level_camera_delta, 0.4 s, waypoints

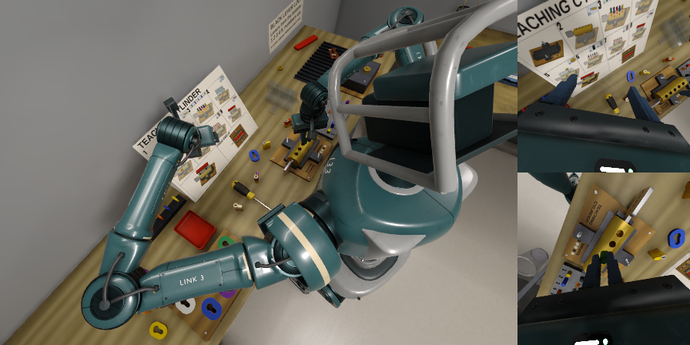R 124 702 504, 0 100 1, -98 0 -18, 12. L -209 542 391, -10 85 52, 98 0 19, 90. Base. Camera 823, -6 88 47, 100 7 0

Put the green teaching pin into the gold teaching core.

R468515469500500501488 L500500500
